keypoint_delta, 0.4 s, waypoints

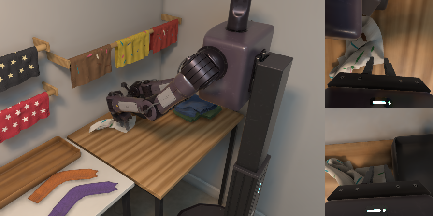R -189 984 1478, -37 88 29, 61 0 80, 29. L -178 990 1337, 16 97 19, 77 0 -64, 29. Base. Camera 1822, 1 54 84, 100 -3 0

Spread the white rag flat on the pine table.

R499502501501501500501501499 L501501502500499499501499500 B500500500
